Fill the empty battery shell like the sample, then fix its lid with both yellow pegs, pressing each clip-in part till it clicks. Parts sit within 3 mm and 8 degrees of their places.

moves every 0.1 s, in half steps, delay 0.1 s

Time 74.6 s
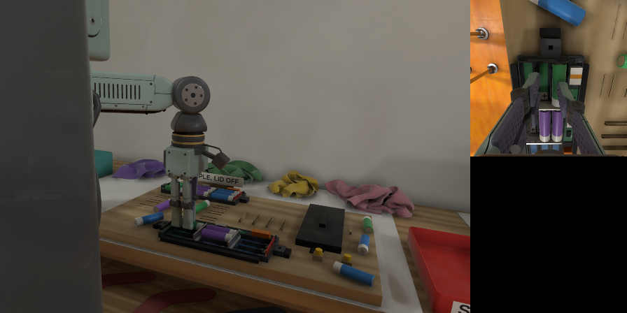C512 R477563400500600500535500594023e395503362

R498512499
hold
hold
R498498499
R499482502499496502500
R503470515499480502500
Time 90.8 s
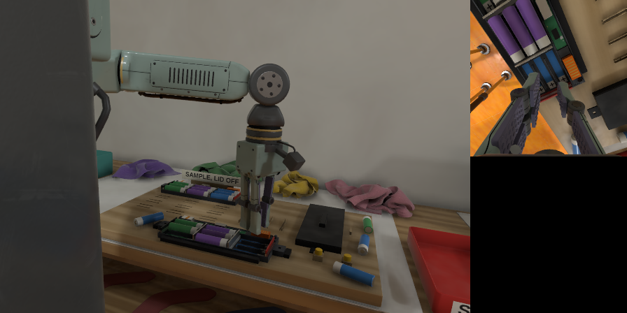C512 R516557386500600500579501561023e426495379

R637500515501586498500
R634502515501586498500
R631500516501584498500
R617502514501576498500
R595504512503562497500
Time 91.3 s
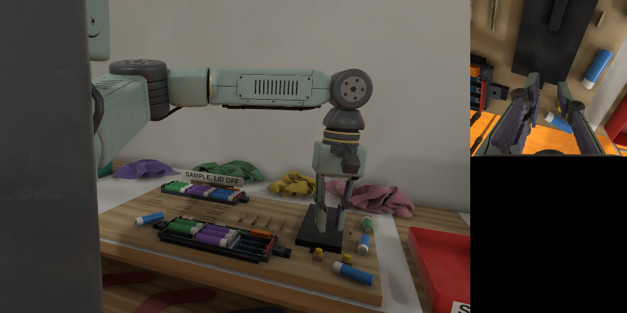C512 R551557390499600499599501488023e462501387

R564510510503542497500
R541514507501526498500
R519512505501512498500
R506506502
hold
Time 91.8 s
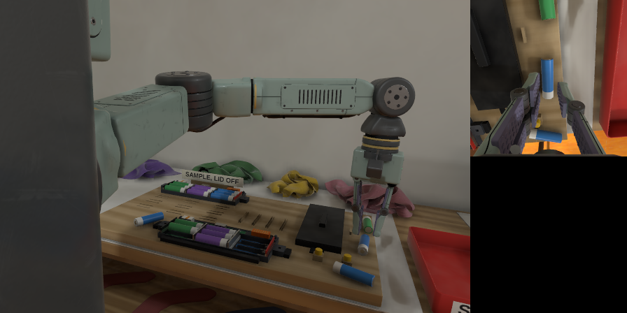C512 R567560392499600500589501454023e477504385

hold
hold
R497508503500496500500
R497516503500494500500
R497526503
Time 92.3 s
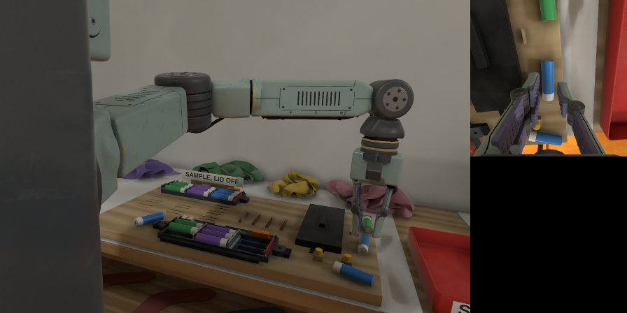C512 R567560392500600500589500455023e477504385

R499528502500498500500
R500522500
R498514499500500500487
R498508499
R500504500
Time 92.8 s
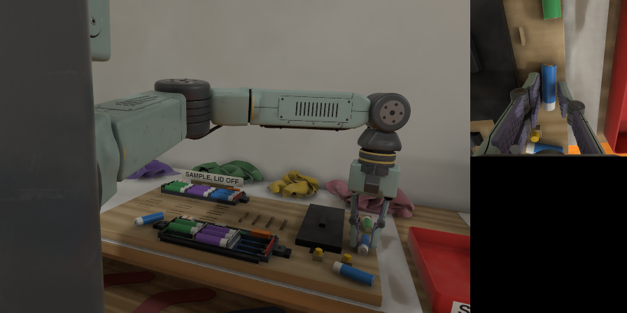C512 R566566392500600500590500457023e476507386

hold
hold
hold
R500488500500500500492
R498472499501498498500
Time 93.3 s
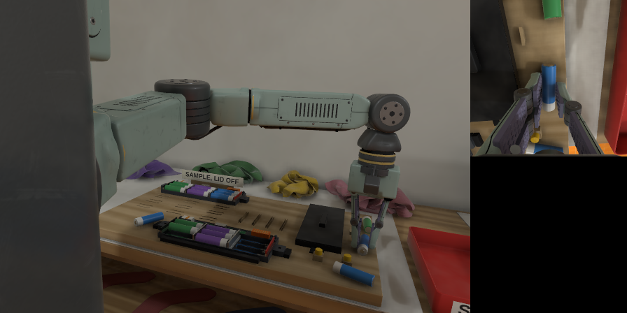C512 R566566392500600500590501457017e476507386

R486458499503486497500
R467456499505472497500
R442470499509450495500
R420488497512430492500
R406498496513418487500
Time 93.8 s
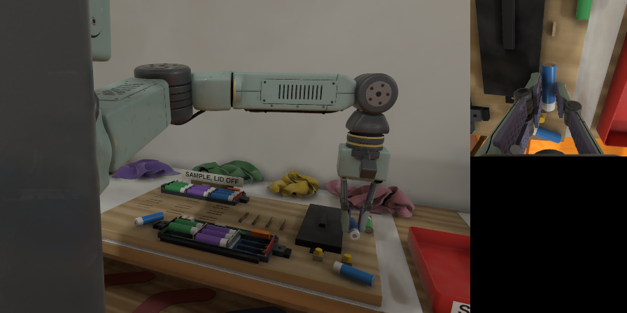C512 R558558392503600506598499482017e468501386

R397498494514410483500
R394498494513408480500
R393500496513408477500
R396500496511410473500e386492470
R401500495508414471500e391498464
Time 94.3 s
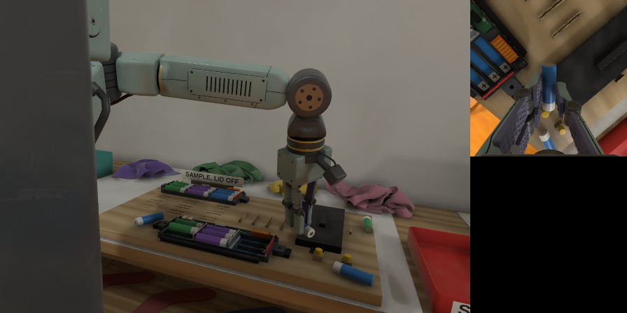C512 R531558391509597524580479556017e438494383

R416502496506428474500e406500463
R430502498505440478500
R456508498503460484500
R473512499502476491500
R487510500501488496500
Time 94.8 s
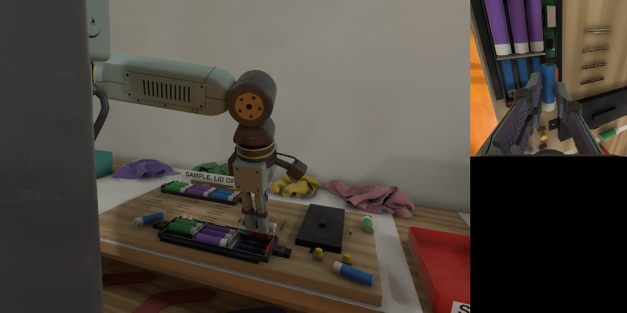C512 R513559390513593535534463586017e416494374

R496506502
hold
R500500500
hold
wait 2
R501506498
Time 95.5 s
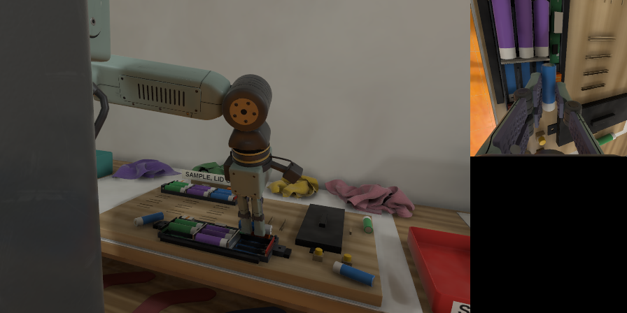C512 R512560390513593535531462587017e414495373

R500512497500502500500
R500520497
R498522499
R500518500
R500510500500500500510
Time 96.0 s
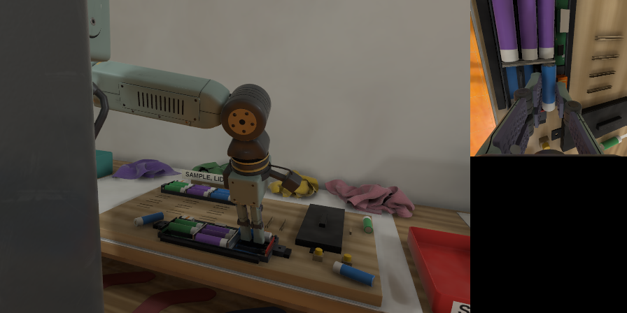C512 R511564390513593535532463587017e414497374

R500504500500500500506
hold
hold
hold
hold
R500494500486500504500
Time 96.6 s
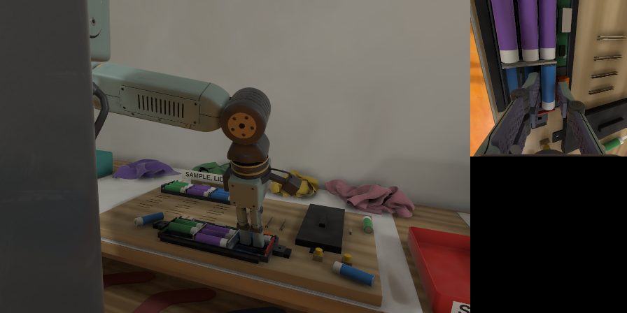C512 R512565390513593535532462587023e414497374

R500486500471500510500
R500484497459500516500
R498488490456500516500
R497498488464500512500
R498506490478500508500
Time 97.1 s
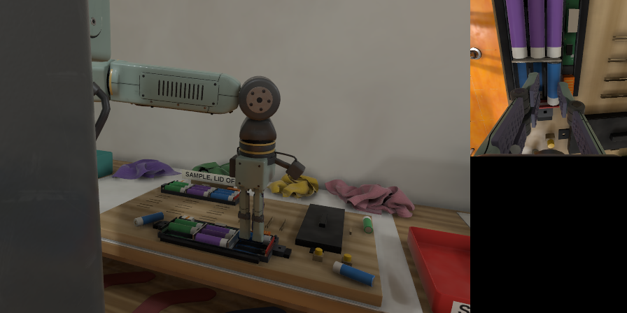C512 R511562388503600507534493594023e419498377

R498512496491500505500
R498514499
R500514500
R500514500
hold
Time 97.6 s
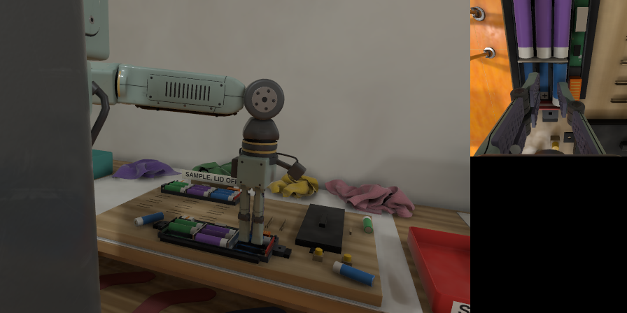C512 R511563388500600501535499594023e421499378

hold
R498498499
R503482500497496500500
R527470511500482500500
R555466524500464500500
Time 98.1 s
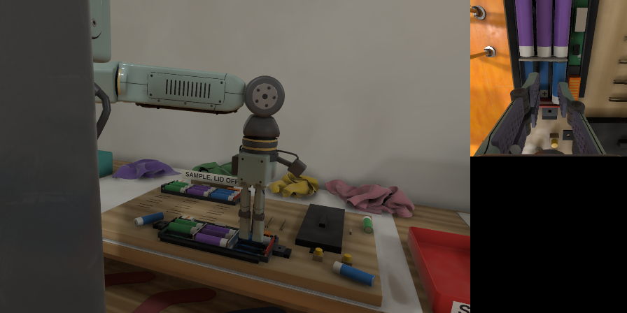C512 R512561388500600500532500595023e421498378

R586480540500446500500
R605494548500432500500
R614500553500424500500
R620498555501420498500
R624500556501420498500
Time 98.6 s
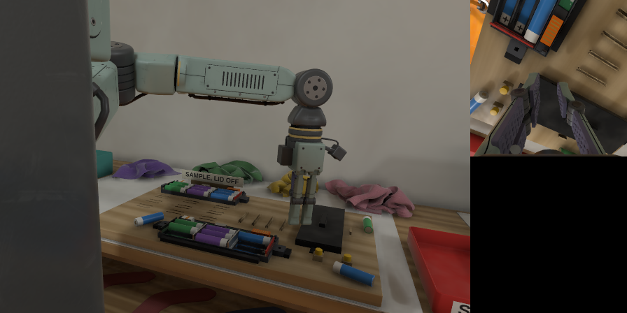C512 R536557399500600499477501597023e444494384

R623500555503420500500
R620500555503420500500
R618500554503422500500
R605504548504432498500
R584506539504446498500
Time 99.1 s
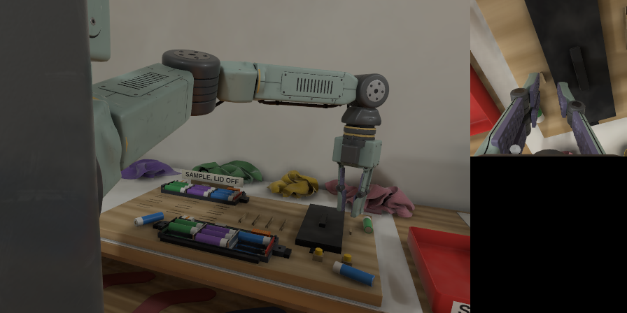C512 R567557413499600498419500559023e480496383

R557510528504462498500
R536514519501474498500
R515514510
hold
R500502503503500500500
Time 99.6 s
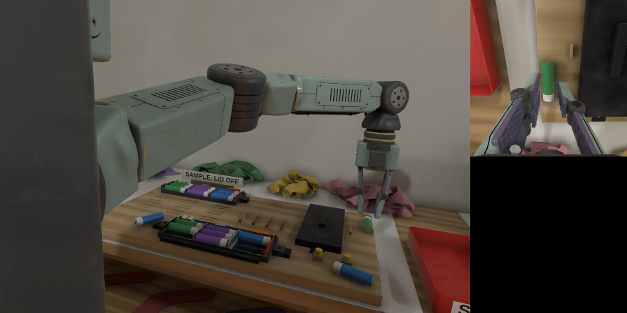C512 R578560418500600499407500537023e498501377

hold
hold
hold
R503506500500494500500
R504514501500490500500
R503524500500492500500
